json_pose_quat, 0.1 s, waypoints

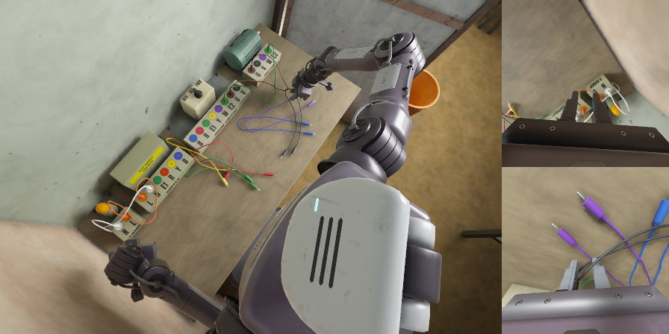R 346 -559 852, 25 14 -96, -48 88 0, 24. L 387 248 1050, 21 1 -98, 68 71 15, 24. Base. Camera 173 60 1939, 11 -23 -97, -80 -59 5
{"right": {"position": [0.346, -0.559, 0.852], "rotation": [0.142, -0.246, 0.958, 0.038], "gripper": 0.024}, "left": {"position": [0.387, 0.248, 1.050], "rotation": [0.095, 0.376, 0.921, 0.042], "gripper": 0.024}, "base": [0.000, 0.000, 0.000]}

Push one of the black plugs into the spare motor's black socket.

{"right": {"position": [0.345, -0.545, 0.898], "gripper": 0.027}, "left": {"position": [0.386, 0.248, 1.050], "rotation": [0.099, 0.375, 0.921, 0.041]}}
